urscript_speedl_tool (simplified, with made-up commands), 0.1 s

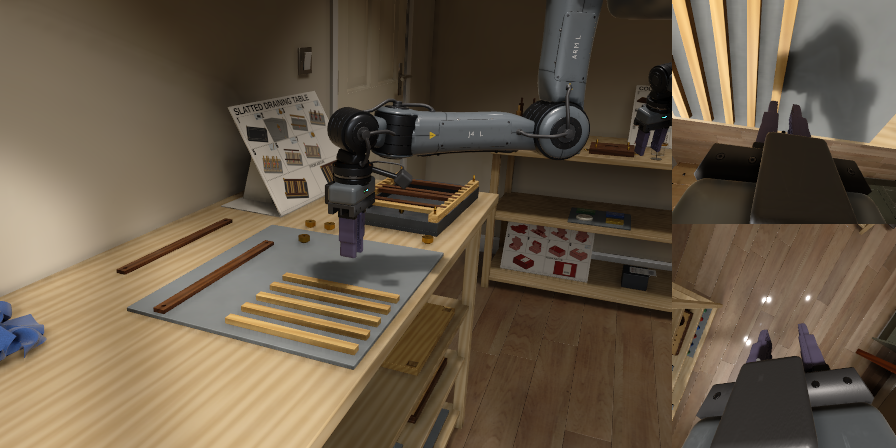R 856 325 1601, 9 94 34, 96 -18 22, 40. L 30 379 977, 0 100 1, 42 -1 91, 19. Base. Camera 469, 0 32 95, 100 0 0

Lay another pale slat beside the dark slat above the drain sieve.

right: speedl(in_tool([0.000, 0.000, 0.000, 0.00, 0.00, 0.00]), a=5)
right: rq_move(146)
left: speedl(in_tool([-0.011, -0.029, 0.095, 0.00, 0.00, 0.00]), a=5)
left: rq_move(203)
set_base([0.000, 0.000, 0.00])
